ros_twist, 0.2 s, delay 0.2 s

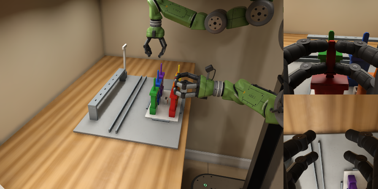R 508 -304 139, 0 0 -100, -100 1 0, 41, tips 19 -28 147, 18 29 147, -18 28 146, -18 -29 146. L 365 78 160, 100 -1 3, -1 -100 2, 7, tips 18 12 130, 18 -11 130, -18 -12 130, -18 12 130. Base. Camera 297 865 549, 21 -85 -49, -97 -24 0

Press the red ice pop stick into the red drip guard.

right_twist: {linear: {x: 0.000, y: 0.000, z: 0.000}, angular: {x: 0.00, y: 0.00, z: 0.00}}
right_gripper: {position: 0.041}
right_thumb: {thumb_x: 0.000, thumb_y: 0.000, thumb_z: 0.000}
right_index: {index_x: 0.000, index_y: 0.000, index_z: 0.000}
right_middle: {middle_x: 0.000, middle_y: 0.000, middle_z: 0.000}
right_ring: {ring_x: 0.000, ring_y: 0.000, ring_z: 0.000}
left_twist: {linear: {x: 0.000, y: 0.000, z: -0.003}, angular: {x: 0.00, y: 0.00, z: 0.00}}
left_gripper: {position: 0.000}
left_thumb: {thumb_x: 0.000, thumb_y: 0.000, thumb_z: 0.000}
left_index: {index_x: 0.000, index_y: 0.000, index_z: 0.000}
left_middle: {middle_x: 0.000, middle_y: 0.000, middle_z: 0.000}
left_ring: {ring_x: 0.000, ring_y: 0.000, ring_z: 0.000}
cmd_vel: {linear: {x: 0.000, y: 0.000}, angular: {z: 0.00}}
